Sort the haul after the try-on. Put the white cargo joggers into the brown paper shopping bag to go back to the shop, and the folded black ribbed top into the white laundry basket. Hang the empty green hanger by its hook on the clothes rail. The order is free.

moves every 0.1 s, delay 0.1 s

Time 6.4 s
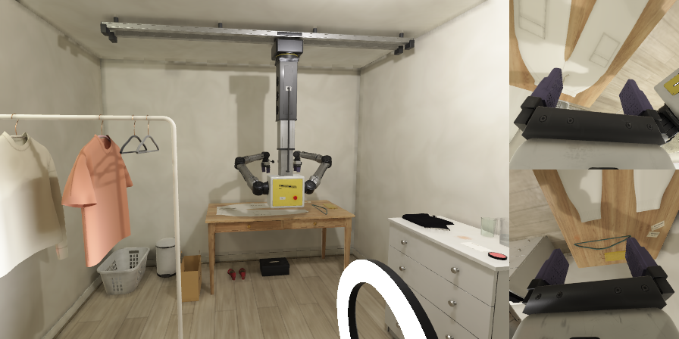C506 R610582941499600501485499599094e675552893 L527583935504600502541500409094e461555887

hold
R500499500 L500499500
R500495500e500495500 L500495500e500495500
R500489500e500489500 L500489500e500489500
R500484500e500484500 L500485500e500484500
R500481500e500481500 L500481500e500481500
R500477500e499478500 L500477500e501479500
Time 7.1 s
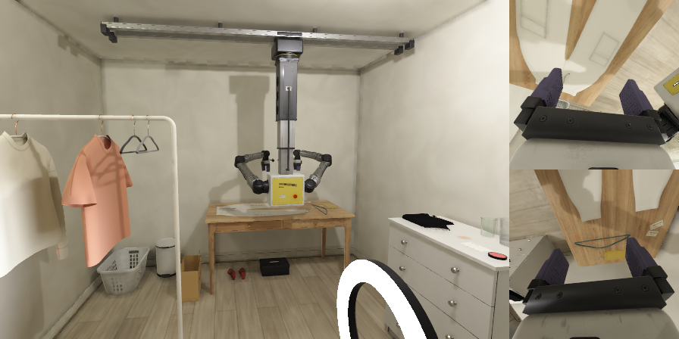C506 R610577941499600501485499599094e675548893 L527579935504600502541500409094e461551887

R500474500e499478500 L500474500e501478500
R500476500e499478500 L500476500e501478500
R500479500e500479500 L500478500e500478500
R500480500e500479500 L500480500e500479500
R500479500e500479500 L500480500e500479500
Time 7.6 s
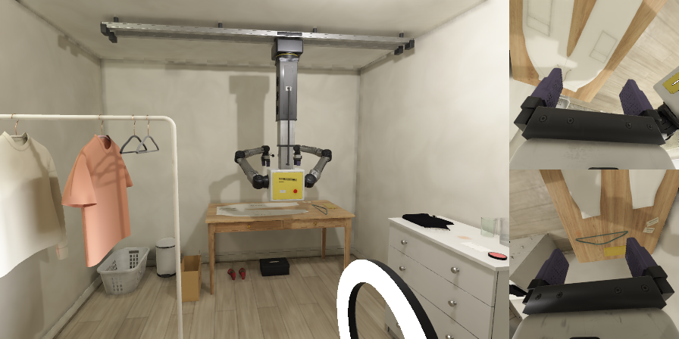C506 R610565940499600501485499599094e675536893 L527567935504600502541500409094e462539887

R500479500e500479500 L500479500e500479500
R500480500e500480500 L500480500e500480500
R500482500e500481500 L500481500e500481500
R500480500e500481500 L500481500e500481500
R500480500e500480500 L500480500e500480500
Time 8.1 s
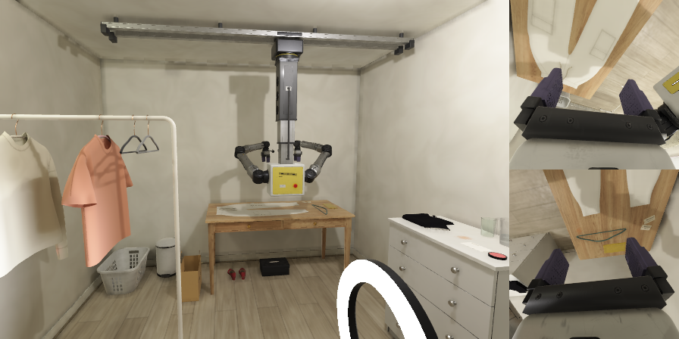C506 R610553940499600501485499599094e675525893 L527555935504600502541500409094e461528887

R500480500e500480500 L500480501e500480500
R500481500e500480500 L500481500e500480500
R500481500e500480500 L500481500e500481500
R500481500e500481500 L500481500e500481500
R500481500e500481500 L500481500e500481500
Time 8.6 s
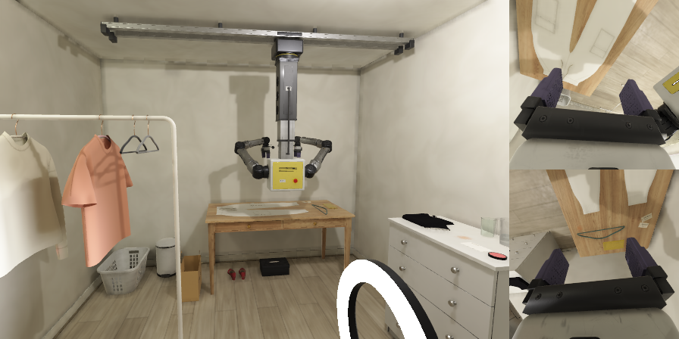C506 R610542940499600501485499599094e675514893 L527544935504600502541500409094e462517887

R500481500e500481500 L500481500e500480500
R500481500e500481500 L500481500e500481500
R500481500e500481500 L500481500e500481500
R500481500e500481500 L500481500e500481500
R500483500e501481500 L500483500e499481501
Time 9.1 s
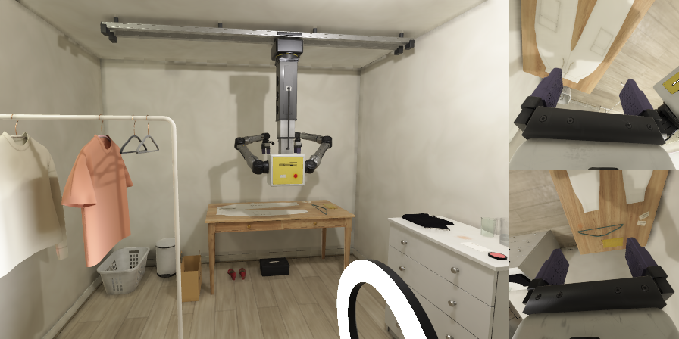C506 R610531940499600501485499599094e675503893 L527533935504600502541500409094e462506887

R500487500e502482501 L500487500e498483501
R500492500e501489501 L500492500e499489501
R500497500e500496500
hold
hold
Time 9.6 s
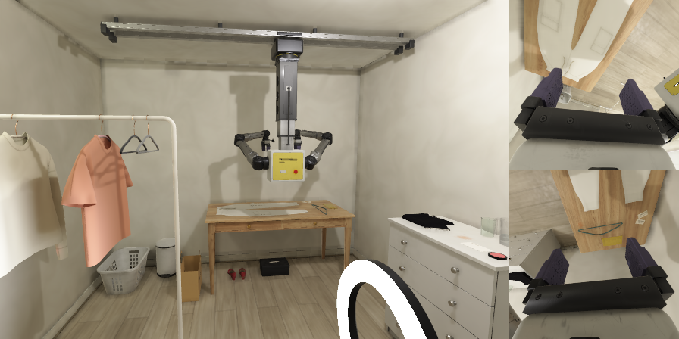C506 R610526940499600501485499599094e675496893 L527528935504600502541500409094e461499887

hold
L500499500
hold
R499500500
R497500501500499500500
R495501502501498500500
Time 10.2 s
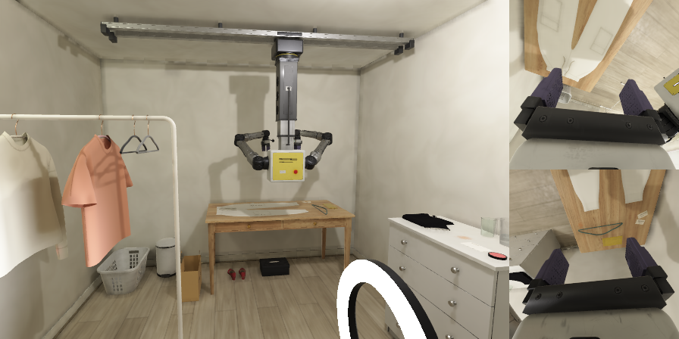C506 R609526941499600501485499599094e675496893 L527527935504600502541500409094e461499887

R492502502501498500500e497505507
R489504502502497500500e496507510
R487505504502497501500e495507511
R484505504502496501500e494508512
R482505504503495501500e492510514
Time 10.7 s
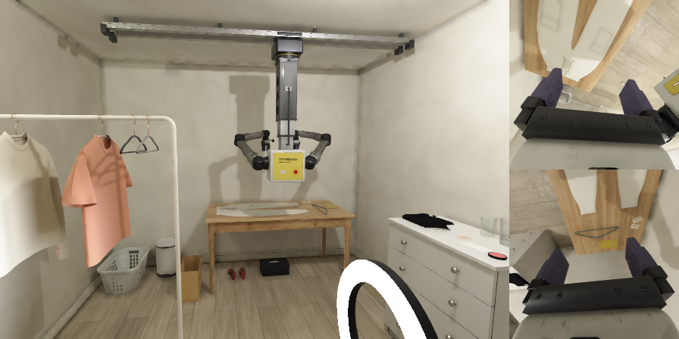C506 R604527942498600504480496598094e673498897 L527527935504600502541500409094e461499887

R480506504503494502500e492511515
R477507504503494503500e491513517
R475507504503494504500e489516519
R474507504503494505500e488519519
R472507504504494506500e488522520
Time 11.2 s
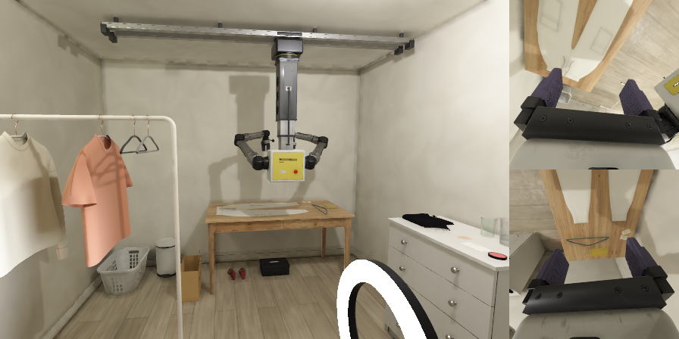C506 R592531944492599509469489595094e668505906 L527527935504600502541500409094e461499887

R471507503504494507500e487524521
R470507502503493508500e486527521
R470507502503494510500e486530520
R471506503503495511500e486533519
R472504503503495512500e485536518
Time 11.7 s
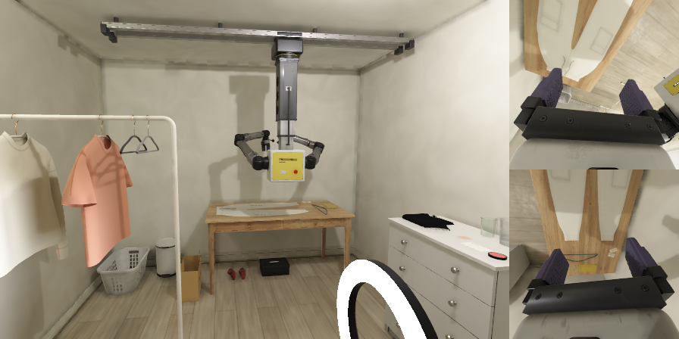C506 R575535945476596513461478589094e660519917 L527527935504600502541500409094e461499887

R474503503502496514500e486539516
R477502504501498516500e486542514
R480501506501500517500e485544512
R484500509500501518500e486547509
R489499512500503519500e486550506 Le500500500
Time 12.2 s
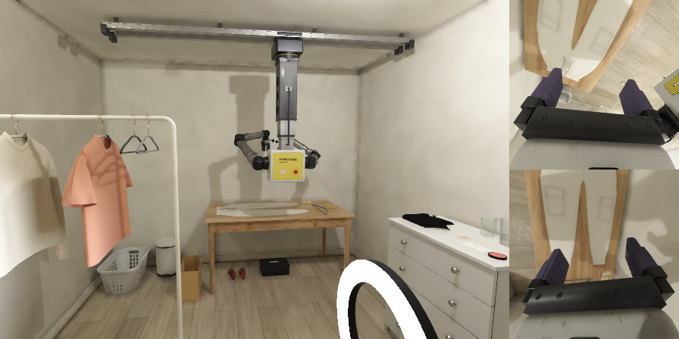C506 R563536948449585515466465587094e652541926 L527527935504600502541500409094e461499887

R495499516500505520500e485551503
R501500521499507521500e486552499
R508503525498510521500e487554495
R516506528498513521500e488554491
R523511531497515520500e489553487
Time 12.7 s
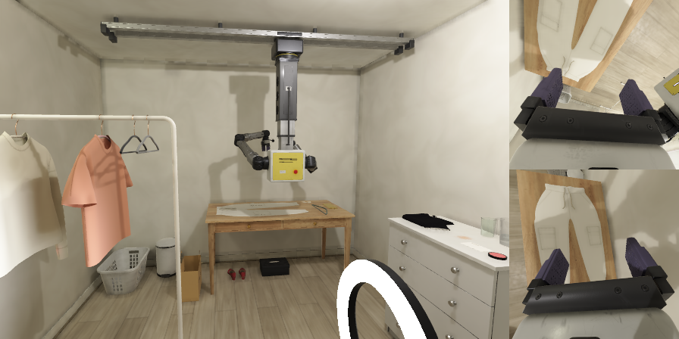C506 R563536959423560522494459591094e645569926 L527527935504600502541500409094e461499887

R531518533495516519500e490552483
R538525534494518518500e490552479
R545533533493520516500e490551475
R551541531492522515500e491549471
R556549527490523514500e492546468
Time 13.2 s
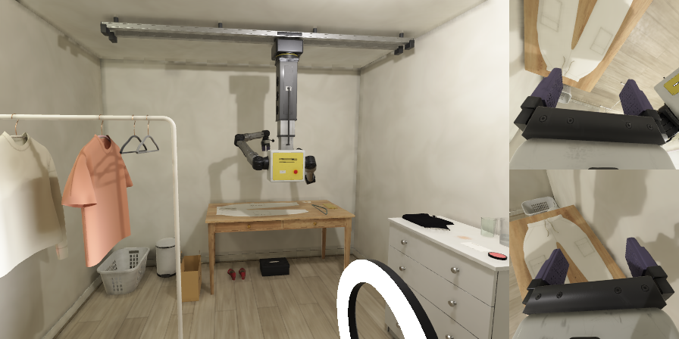C506 R584549977418536544537474589094e639598916 L527527935504600502541500409094e461499887

R561557521489523512500e492544466
R564563515489524509500e493540464
R566567508488524507500e493537462
R569571500488525505500e493533461
R570574492488525503500e494530460
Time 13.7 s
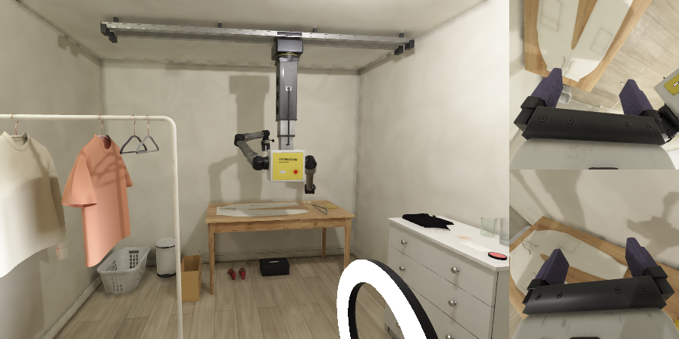C506 R619583986437534570575502566094e636621897 L527527935504600502541500409094e461499887

R570574484488525501500e494526460
R568572477488524499500e494523462
R565570469487523497500e494520463
R561566463487521496500e495516465
R557560458488519496500e495513467
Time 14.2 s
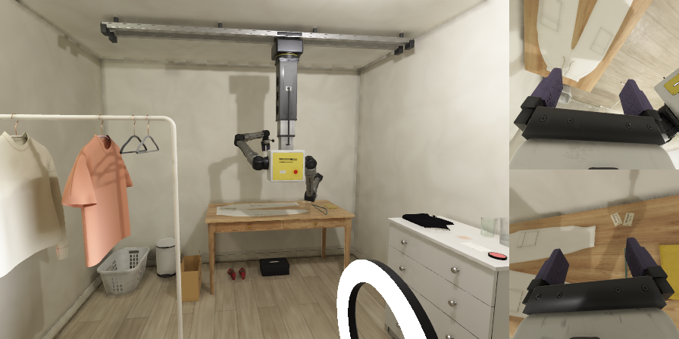C506 R656623974473552581596512525094e633635875 L527527935504600502541500409094e461499887

R551554456488517496500e495511469
R544548455488515495500e496509472
R539541456489514495500e496507474
R533534459490512496500e497506478
R527527464492509496500e497504482
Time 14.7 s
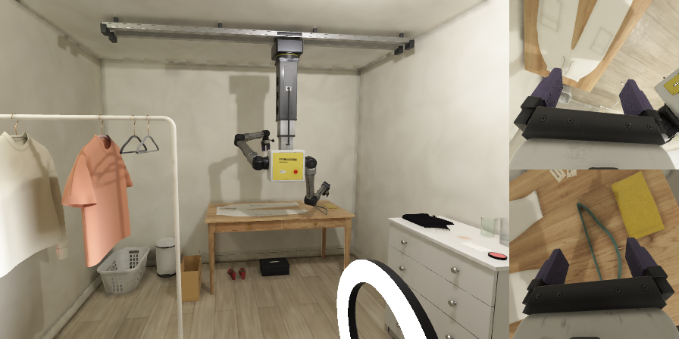C506 R680648951499568573600507495094e631641858 L527527935504600502541500409094e461499887

R522521470493507497500
R516517475494506498500
R511512482496504498500
R506506489498502498500
R502502497499501499500
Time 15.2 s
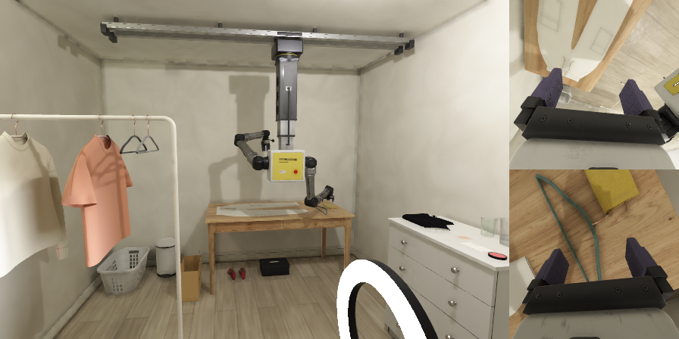C506 R692659935511576564598501482094e630642850 L527527935504600502541500409094e461499887

R500500500
hold
hold
R500504501500500500460
R500509503500500500460
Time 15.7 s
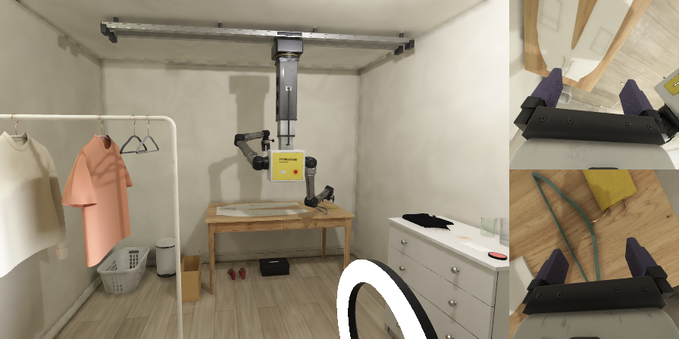C506 R692660934513577563598500481094e630642849 L527527935504600502541500409094e461499887

R499516505500500501460
R499522506500500501460
R499527508500500500465
R499530509
R499529508
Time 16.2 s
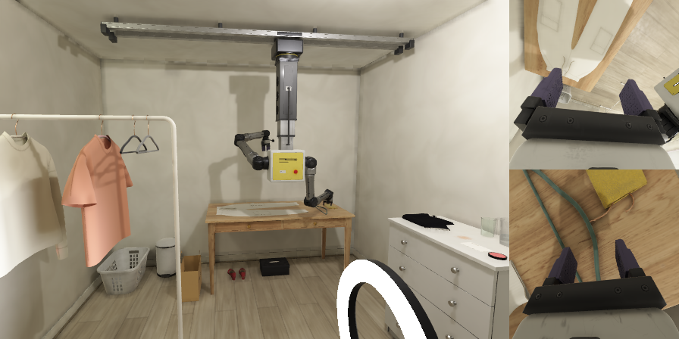C506 R692672938512577563598500481059e629642851 L527527935504600502541500409094e461499887

R500526506
R500521504
R500517503
R500512502
R500509501
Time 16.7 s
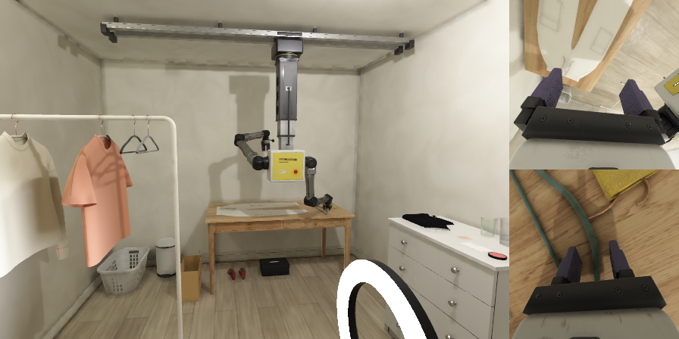C506 R692684941512577563598500481047e629642853 L527527935504600502541500409094e461499887

R500506501
R500503500
R499503500
hold
hold
R500503500500500500497
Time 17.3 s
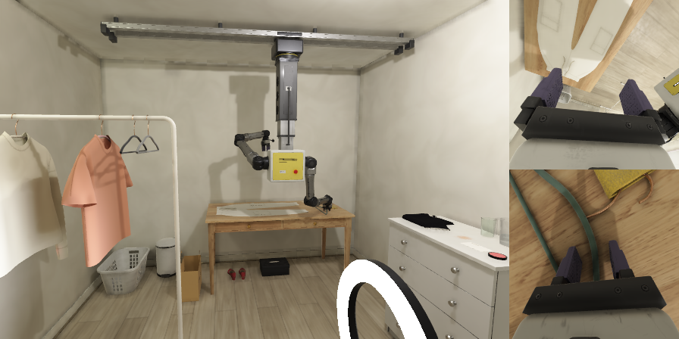C506 R692685941512577563598500481046e629642853 L527527935504600502541500409094e461499887

hold
R500503500500500500497
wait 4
R499503500500500500497
R499503501500500500497
hold
R499503500500500500497
R499503500500500500497
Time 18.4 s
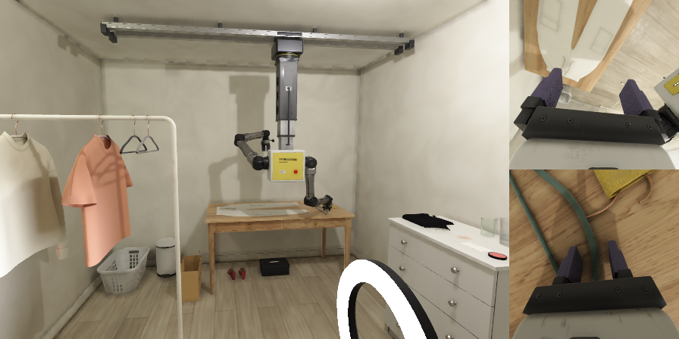C506 R692685941512576563598500481044e629642853 L527527935504600502541500409094e461499887

R499503500500500501497
hold
R499503501500500500497
hold
R498503501500500501497
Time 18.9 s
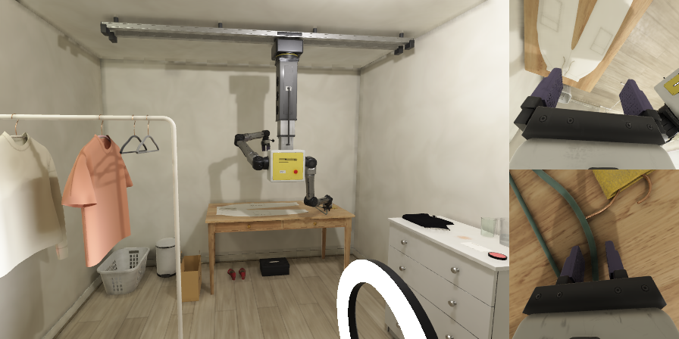C506 R692685941513576563598500480036e629642853 L528527935504600502541500409094e461499887

hold
R498503501500500500497
hold
R497503501500500501497
hold
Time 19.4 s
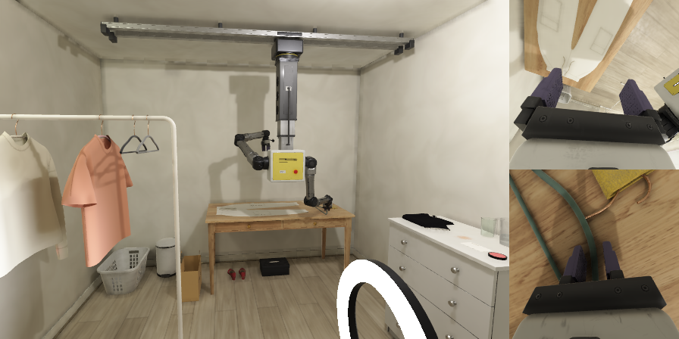C506 R692685941513576563598500480029e629642853 L527527935504600502541500409094e461499887

R498503501500499500497
hold
R498503501500500501497
hold
R499503500500500500497
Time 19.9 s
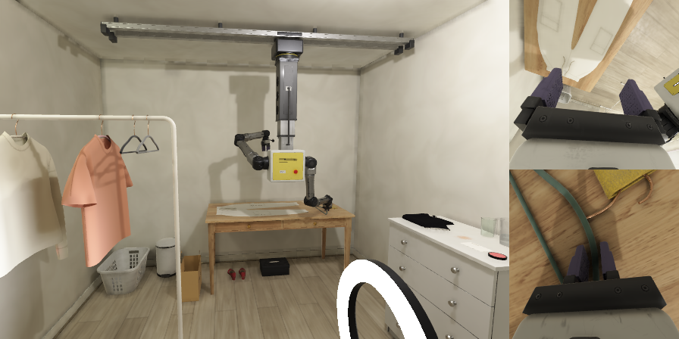C506 R692685941512576563598500481021e629642853 L527527935504600502541500409094e461499887

hold
R498503500500500501497
hold
R498503500499500500497
hold
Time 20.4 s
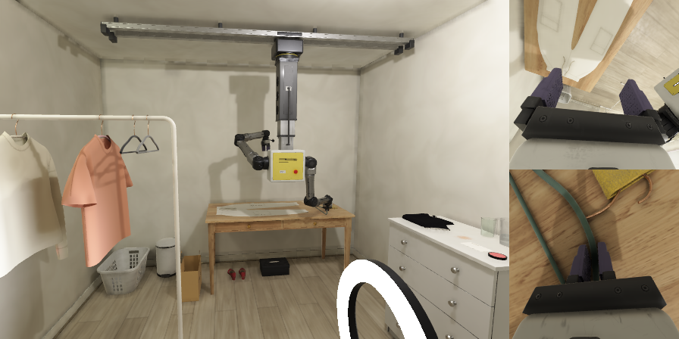C506 R692685941512576563598500480016e629642853 L527527935504600502541500409094e461499887

R497503501500500501497
hold
R498503500500499500497
hold
hold
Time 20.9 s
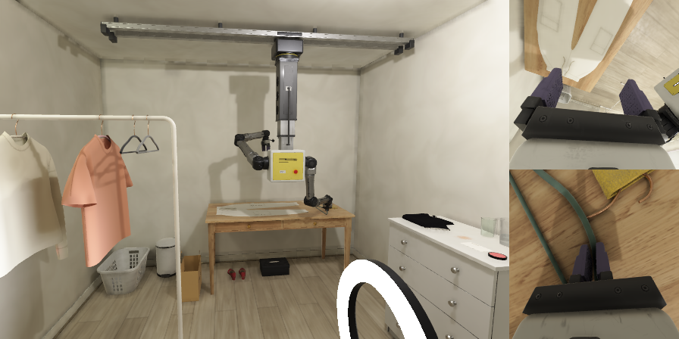C506 R692685941513576563598500480010e629642853 L528527935504600502541500409094e461499887

R498503500500500501500
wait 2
R498503498 L500500500500500498500
R498502496 L501501501500501495500
R499502491e502502491 L503502502500502492500
R500501486 L504502503500502488500
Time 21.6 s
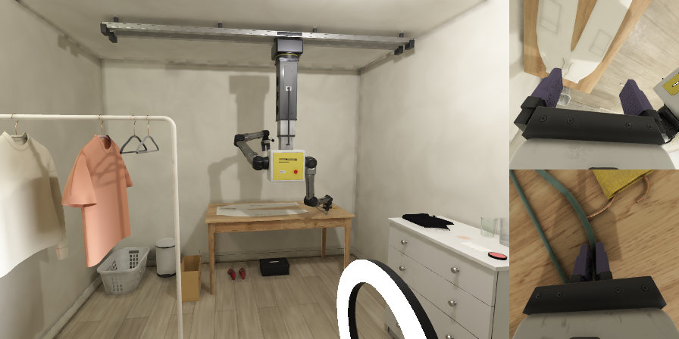C506 R692685941512576563598500480010e629642853 L528527935508600502540499409094e460500887

R500497484 L505503504499503485500
R500490486 L505504504499503483500
R499480492 L506503505500503482500
R499471496 L506502505500503482500
R497464501500500499500 L505502506500503482500
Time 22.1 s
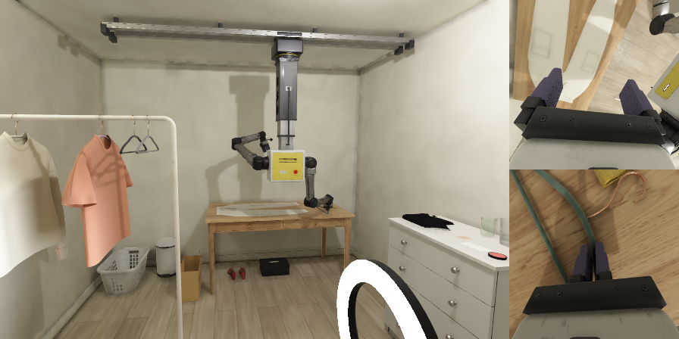C506 R692681934512577563598501481010e628643847 L530529937535594500533488407094e453509888

R495459505501500498500 L504501506501502482500
R493456510501499497500e498499506 L503499507501501482500
R492455513501499494500e499498509 L501498509502499482500
R491454518502499491500e497498512 L499496511503497482500
R488454521503499490497e496498515 L497494511503497482500
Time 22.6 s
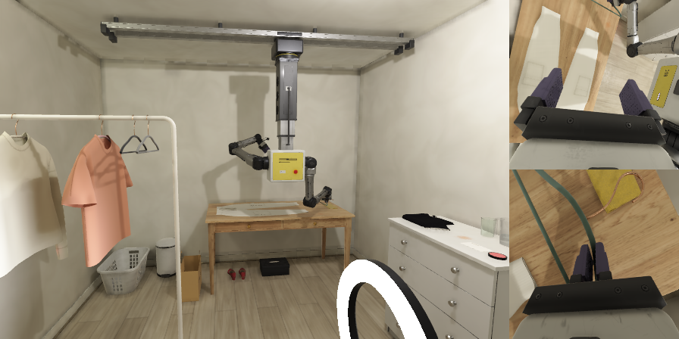C506 R689658937516575564598495481009e626642850 L532529941565576501525480405094e446521888

R487454523504498489500 L496494511503496482500
R488454523504498489500 L496494511503495483500
R488453522503498489500 L495494512504495483500e489516494
R488452523503499488500 L493494513504494483500
R488453523504499488500e502493522 L489495514504492484500
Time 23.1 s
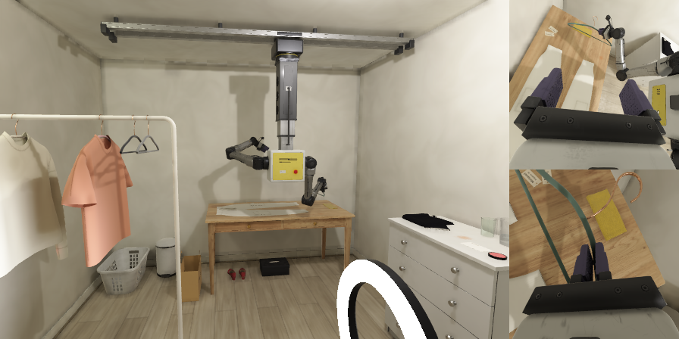C506 R682633949529567569596476483009e624641860 L530525947585551511526478406094e440531885

R487453523504498489500e504493522 L485495515503491485500
R487453521503498488500e503491524 L482496516503490486500
R486452520503498488500e502491525 L480497518504488487500
R484453517504498488500e501491523 L478496518504487487500
R482453514504498487500e501490521 L477497517503487487500
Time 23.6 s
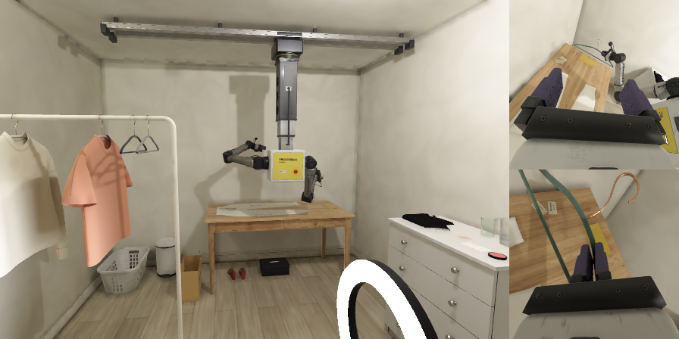C506 R676609960540556573589457484008e625636874 L523523955592527528534476409094e434540881

R480452510504498486500e501490520 L476498517503487488500
R479451508504498486500e501490520 L474500517503486489500
R478451507504498487500e501488520 L470504516502485491500
R478451507504498487500e501487521 L467506515501484492500
R477452507504498486500e502486522 L465509515500484493500
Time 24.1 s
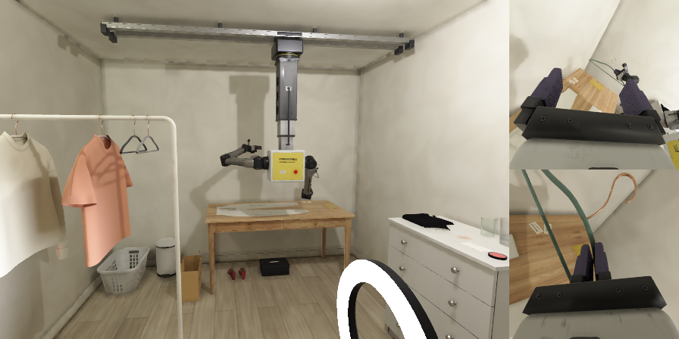C506 R664580966550537578575436483008e626630885 L507522965584503555553471420094e428547874

R477452506504498486500e502485523 L464511514499483494500
R478451506504498486500e502482524 L463511514499482494500
R477452506504498486500e502481524 L463512513499483495500
R478454505504498487500e502480523 L469517510498484496500
R478455504504498488500e501479522 L476522506497485498500
